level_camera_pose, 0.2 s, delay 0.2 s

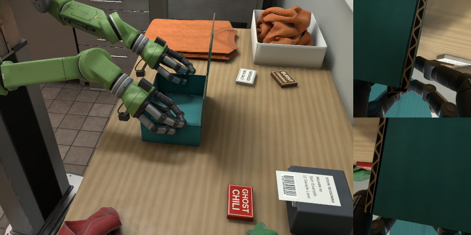R -1 546 649, 81 48 -34, 32 13 94, 4, tips 18 -3 144, 18 17 143, -18 3 147, -18 -6 149. L 32 543 882, 85 48 -23, 16 18 97, 3, tips 17 7 144, 18 -12 144, -18 -5 146, -18 4 147. Base. Camera 613, 0 63 78, 100 0 0
R500637412581548466532513594004t500500500i500500500m500500500r500500500 L508636471585548477516518597003t500500500i500500500m500500500r500500500 B500500500

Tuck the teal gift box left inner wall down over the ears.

R499638412580549466532514594000t501513493i501481493m500469479r500535478 L507641470585550482516508598000t501482490i499530482m500538473r500462473
